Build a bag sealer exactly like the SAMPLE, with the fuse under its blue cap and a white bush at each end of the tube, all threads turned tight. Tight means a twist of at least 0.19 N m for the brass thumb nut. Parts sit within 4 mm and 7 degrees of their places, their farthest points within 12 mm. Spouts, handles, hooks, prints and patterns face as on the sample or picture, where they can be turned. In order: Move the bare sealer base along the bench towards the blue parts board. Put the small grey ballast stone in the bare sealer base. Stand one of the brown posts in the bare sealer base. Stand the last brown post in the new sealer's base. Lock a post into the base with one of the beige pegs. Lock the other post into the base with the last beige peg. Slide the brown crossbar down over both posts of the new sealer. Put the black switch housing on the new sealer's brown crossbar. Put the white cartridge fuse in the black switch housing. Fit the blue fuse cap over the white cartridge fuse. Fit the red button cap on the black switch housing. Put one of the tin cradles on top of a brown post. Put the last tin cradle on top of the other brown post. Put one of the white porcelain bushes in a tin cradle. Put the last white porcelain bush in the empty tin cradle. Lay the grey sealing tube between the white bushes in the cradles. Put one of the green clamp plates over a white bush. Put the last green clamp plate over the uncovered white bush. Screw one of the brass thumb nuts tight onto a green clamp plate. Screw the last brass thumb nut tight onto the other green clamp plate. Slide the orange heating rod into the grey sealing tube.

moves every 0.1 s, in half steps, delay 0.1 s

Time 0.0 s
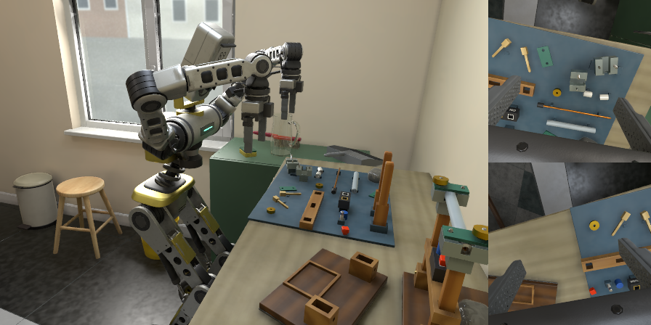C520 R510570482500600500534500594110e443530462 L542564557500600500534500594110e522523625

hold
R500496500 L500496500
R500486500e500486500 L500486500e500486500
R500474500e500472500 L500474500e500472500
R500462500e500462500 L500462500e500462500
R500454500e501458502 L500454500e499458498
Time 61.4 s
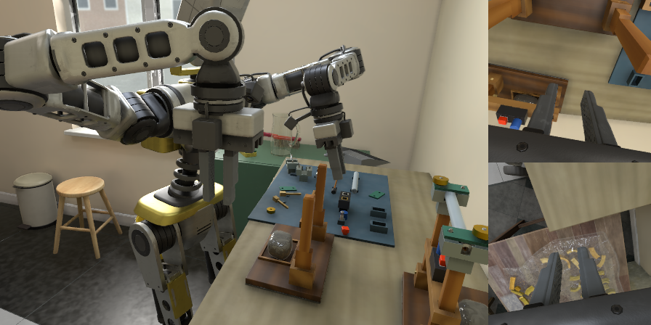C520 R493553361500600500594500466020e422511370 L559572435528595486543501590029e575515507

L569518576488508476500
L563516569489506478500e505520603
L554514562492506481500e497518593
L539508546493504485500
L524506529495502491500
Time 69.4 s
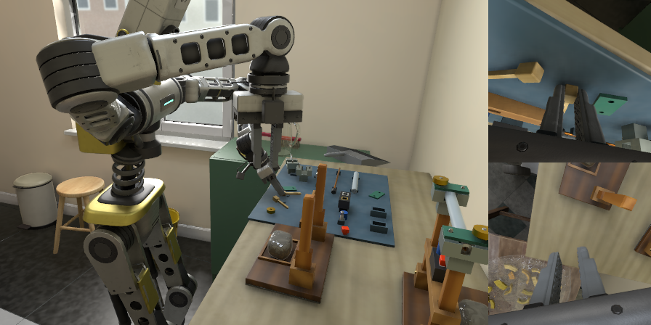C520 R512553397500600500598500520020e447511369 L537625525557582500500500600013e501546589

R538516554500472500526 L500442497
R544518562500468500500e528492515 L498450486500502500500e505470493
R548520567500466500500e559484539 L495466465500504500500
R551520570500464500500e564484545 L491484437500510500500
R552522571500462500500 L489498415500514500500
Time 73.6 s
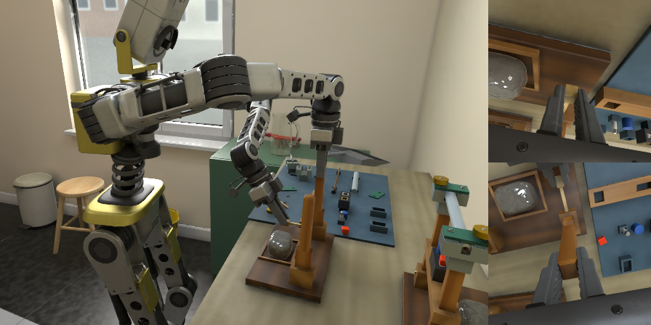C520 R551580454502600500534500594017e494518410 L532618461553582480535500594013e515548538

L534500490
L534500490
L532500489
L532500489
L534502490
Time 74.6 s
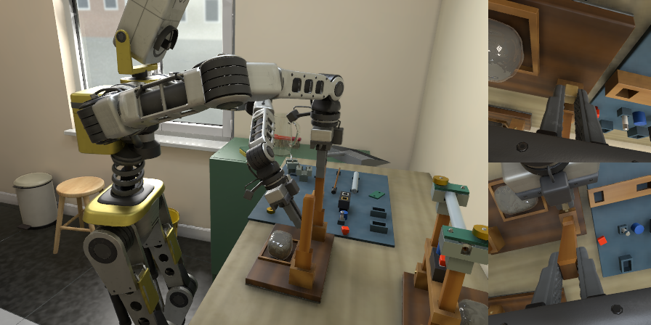C520 R551580454502600500534500594017e494518410 L542618457553582480535500594013e515548536

hold
L519502495
L525502492
L522502492
hold
hold
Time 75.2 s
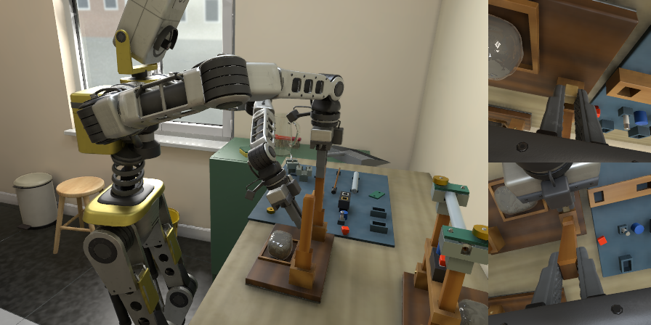C520 R551580454502600500534500594017e494518410 L543618457553583481535500594013e515548535

L510500497
R497536500 L503500500497500497516
R499520498 L500500500
R499504498
R498500501
R498498507
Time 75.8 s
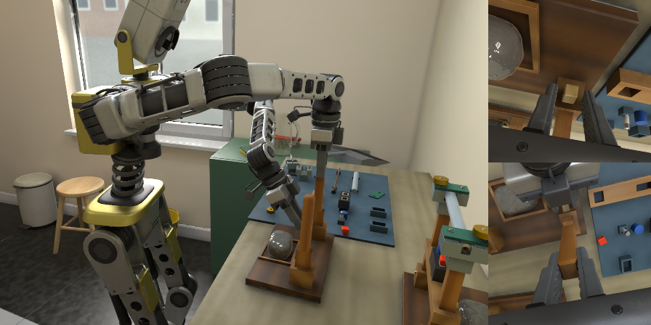C520 R551580454502600500534499594017e494518409 L543618457554582480535500594029e515548536

R496498508500500503500
R497498505500500503526
hold
hold
hold
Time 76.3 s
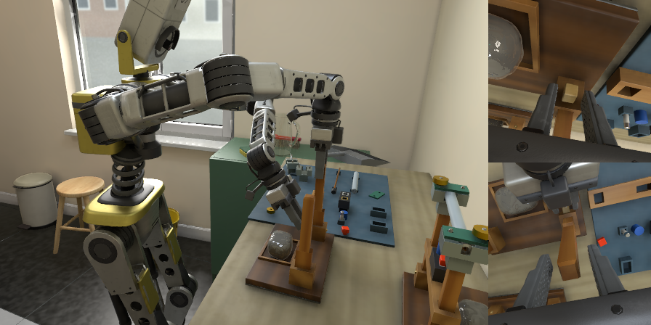C520 R551579455501600499534500594043e494517410 L543618457554582480535500594029e515548536

hold
hold
L491486505501500502500
L484472516
L484460540502500506500
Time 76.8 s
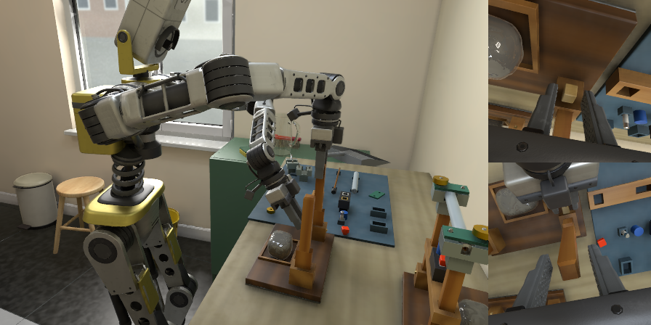C520 R551579455500600500534500594043e494517410 L542617457554582480535500594029e515547536

L487454563503498510500
L492448580505498512500
R500498500 L492446590506500516500
R500482500e497488503 L492444593506500516500
R500464500e494478505 L492444593506500516500
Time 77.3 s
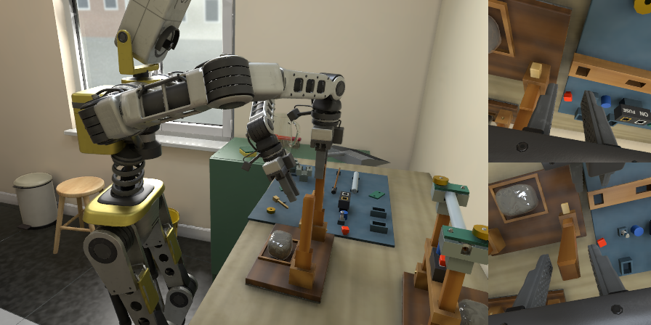C520 R551579455500600500534500594043e494516411 L539602477544588483534501594029e514534559

R500450500 L492444593506498516500
R498444501 L493444595507498515500
R497456503500502500500 L495444593507500515500
R494476502500506497500 L493444592506500516500
R488490505498512494500 L492444593506498516500
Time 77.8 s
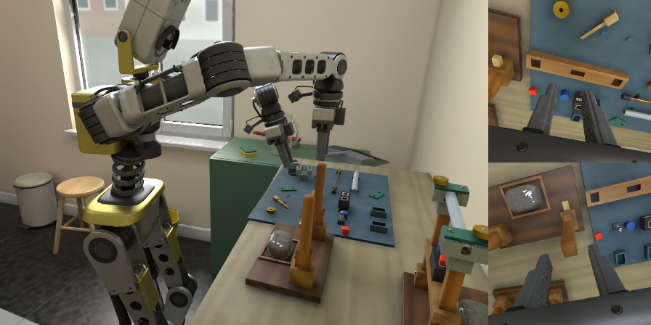C520 R550566455501600500535500594043e492511411 L537586503532594488534500594029e504527582

R480500507496518493500 L493444595506498516500e451480562
R472506508495526491500 L493442595506500516500
R467512507493532488493 L493442595506500516500
R465516508493534488500 L492442593507500515500
R462518508493534488500e486472502 L492442593507498515500
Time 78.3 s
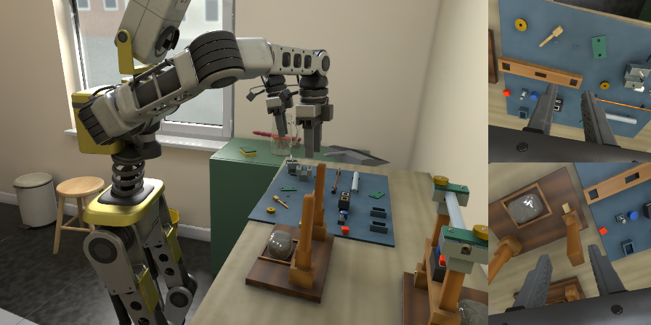C520 R543568457509599494556500583036e488506408 L534570529518598493533501594029e491524598

R462522508490534488500 L493444595507498518500
R462528508488536489500 L495444593506500516500
R462536508489536491500 L495448585506500513500
R462544508489534491500 L495454575506498513500
R461554507488534492500 L495466556505498509500
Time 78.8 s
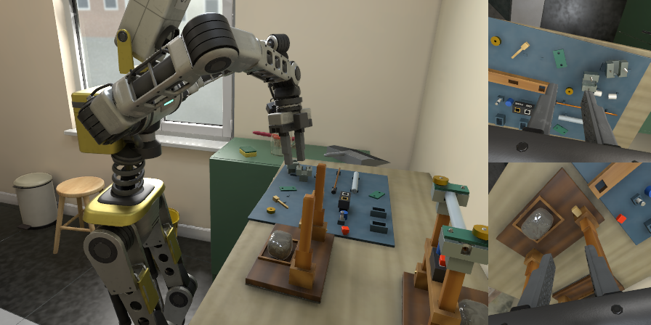C520 R534574459515597481578500563036e486501412 L533556551505600497533501594029e483523604

R460564508486536493500 L497478537504500505500
R460574508486536493500e519510554 L500490518503500503500
R460582508488534495500e523520559 Le499492498
R460586508486534496500
R460584508486534496500
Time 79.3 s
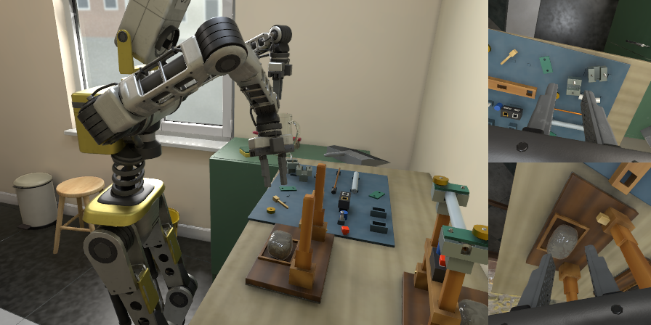C520 R523593461513592464594500534036e491503425 L532551560500600500532500595029e481522605

R462576508486532496500 L500500500
R465568505487528497500e527562532
R474552503492522499500e522556513
R484534503496514498500e514540507
R491516502497506500500e507522502
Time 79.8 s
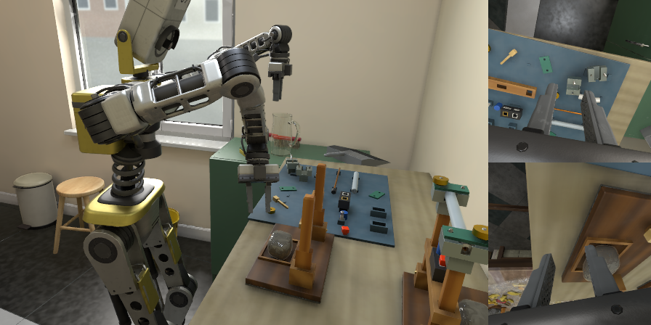C520 R513613462503587451600500507036e498517437 L532551560500600500532500595029e481522605

hold
R500500500
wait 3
B501500501
B502500508
B505500520
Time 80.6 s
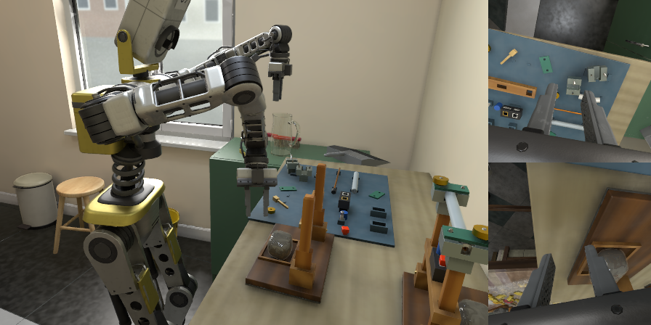C520 R512615463502586449600500504036e499520437 L532551560500600500532500595029e481522605

B508500535
R501500502 L500500503 B511501548
B513501558
R500500503 B514501566
L498500501 B515501570
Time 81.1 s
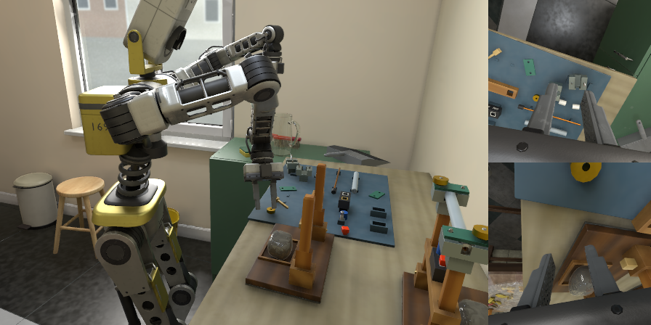C520 R520615476509586450598500519036e511520449 L525551575500600500518500598029e469522612

B516501571
B516501569
B514501565
B512500557
B510500546
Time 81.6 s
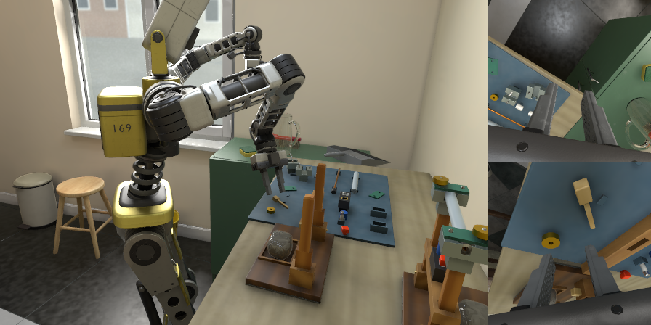C520 R529615503522586454590500544036e527520474 L508551600500600500491500600029e443522620

B507500533
L502500499 B504500519
L502500499
R500500497 L503500497
hold
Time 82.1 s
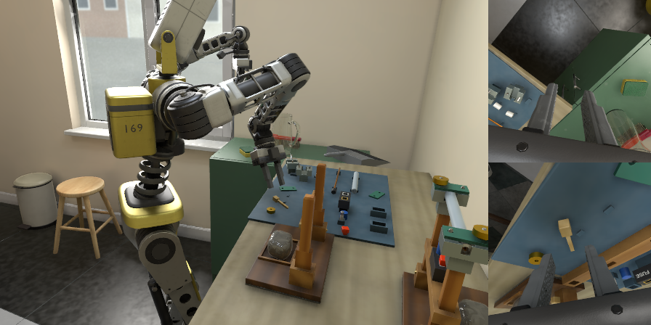C520 R530615514527586457584500554036e532520485 L498551608500600500480500598029e432522621

hold
hold
R500500503
R500498506501502502500
hold
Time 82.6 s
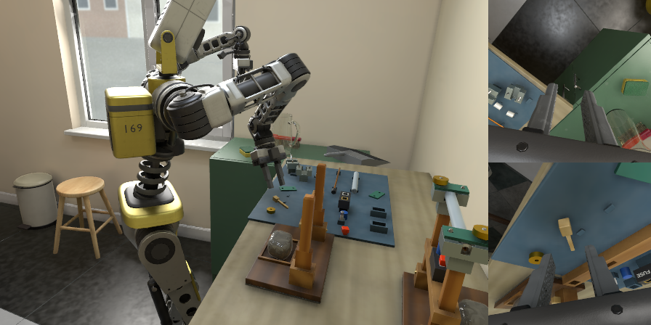C520 R531615514527586457585500553036e532520485 L499551608500600500480500598029e433522621

R498500501
hold
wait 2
R500518500e506520500
R500536500500500497500e511540501
R500544500e509546505
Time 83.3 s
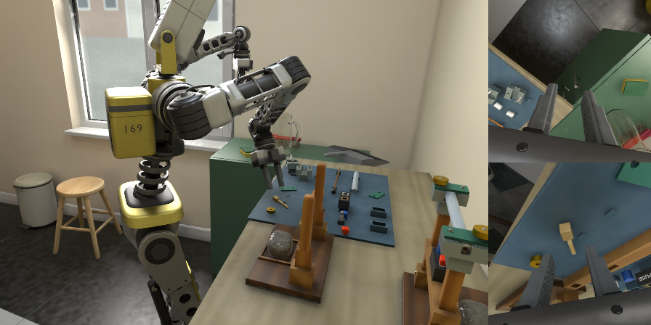C520 R530617514526587457585500553036e533522485 L499551608500600500480500598029e433522621

R500544500e508546504
R500532500e509540498
R500518500e506528498
R500508500e503510497
Re502504499
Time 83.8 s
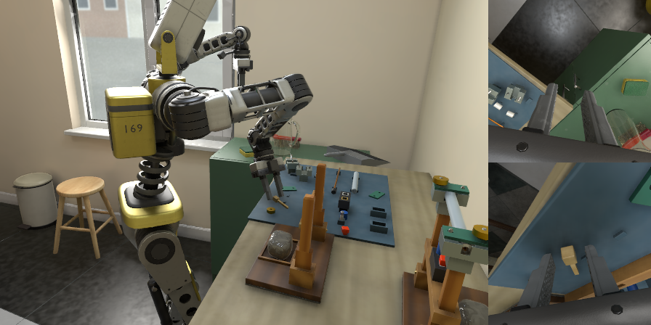C520 R530626514527586457585500553036e535533485 L499551608500600500480500598029e433522621

hold
R500500500500500500463
hold
hold
hold
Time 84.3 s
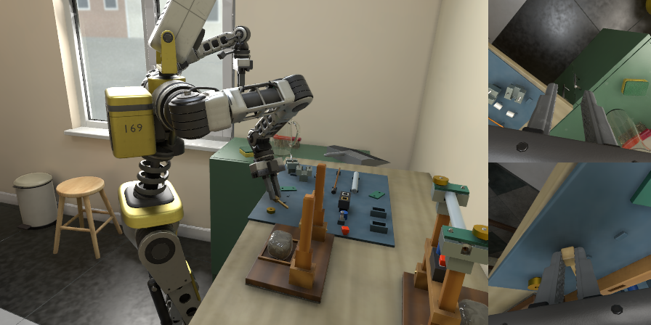C520 R530626514527586457585499553013e535533485 L499551608500600500480500598029e433522621

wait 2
R500482500
R500464500500496500500
R503456500497490500500
R506456500497482500500
R508458501499472498500
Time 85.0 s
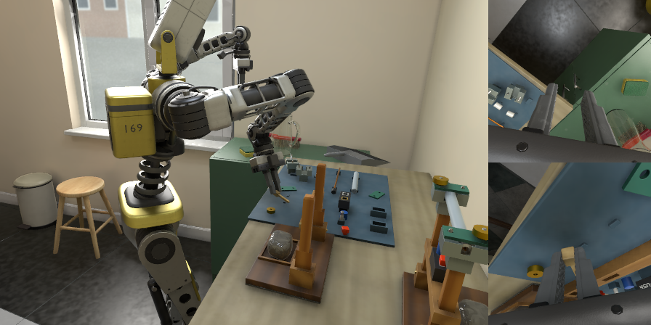C520 R531620514529586458583500556013e535529483 L499551608500600500480500598029e433522621

R511458501499466498500
R510458502499464498500
R510460502497464500500
R510460502497462500500
R511458504499462498500
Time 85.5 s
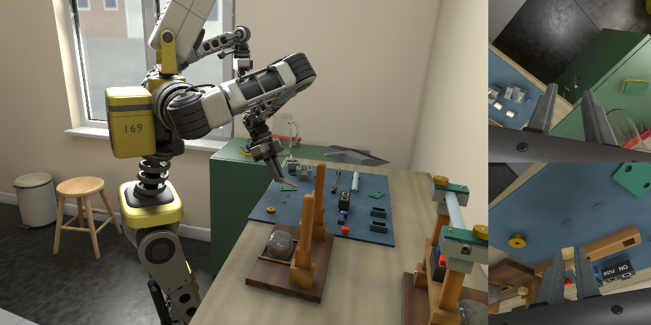C520 R533607515542585469559500581013e535516478 L499551608500600500480500598029e433522621

R511458504499462498500
R510460502499462498500
R510460502499464498500
R510460502499464498500
R508460504499462498500e495464460
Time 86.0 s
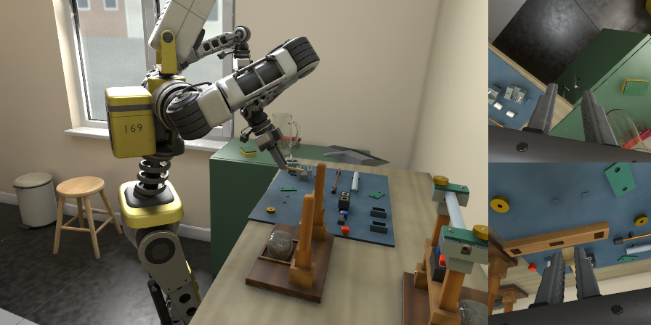C520 R536595516552584486526500597013e534507469 L499551608500600500480500598029e433522621

R508460504500462497500
R508458504500462497500
R508458504500462500500
R507460505500464500500
R507460505500464497500
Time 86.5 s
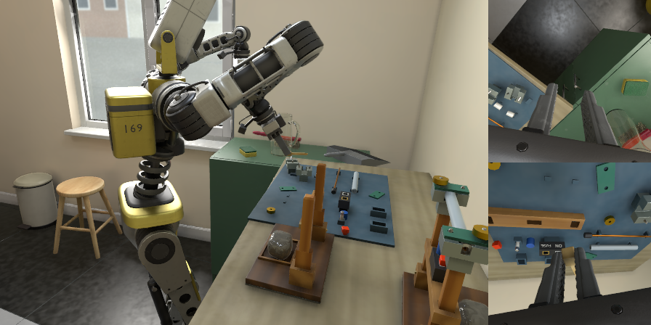C520 R538585516555584504492500600013e533501458 L499551608500600500480500598029e433522621

R507460505500462497500
R508458504499462498500
R507458502499462498500
R505460503502462499500e491496442
R504464505502466499500
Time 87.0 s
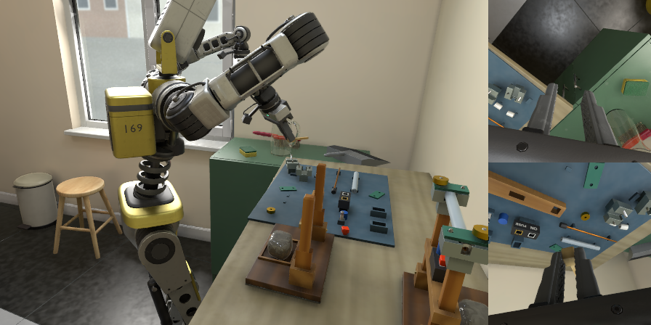C520 R540573517551583523457501590013e532498442 L499551608500600500480500598029e433522621

R503468503502470499500
R503476503502478499500
R503484500500484500500
R503492500
hold
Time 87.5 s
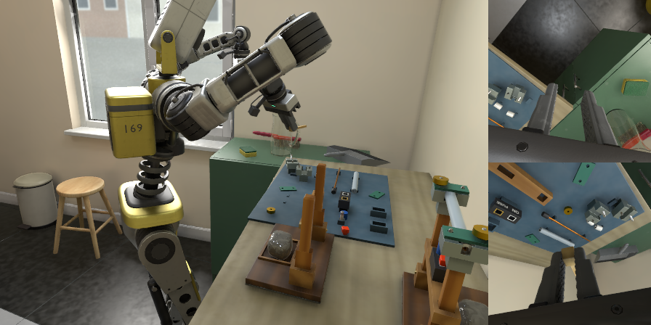C520 R541566518544582536436500577013e531499431 L499551608500600500480500598029e433522621

R498500501
hold
R500500500
hold
B500500498
B500500491
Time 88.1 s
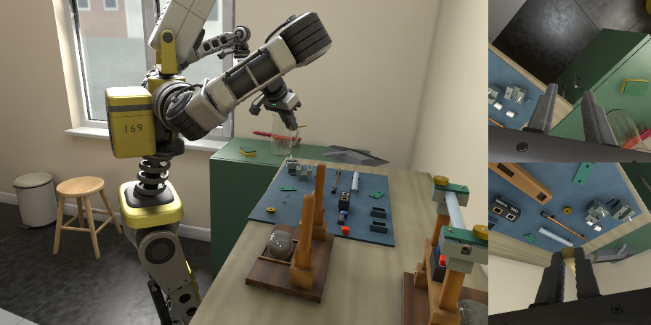C520 R541565518544582537436500576013e531499431 L499551608500600500480500598029e433522621

B500500482
B500500473
L502500499 B500500465
R500500497 L502500499 B500500456
L502500499 B500500449
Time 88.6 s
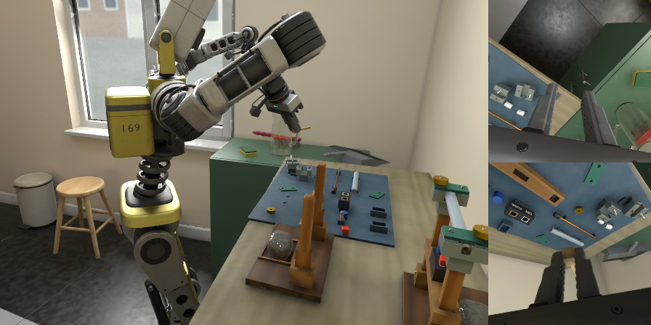C520 R543565510547582533442500581013e526499423 L508551603500600500488500599029e443522621

B500500442
L502500499 B500500436
B500500431
B500500427
B500500423
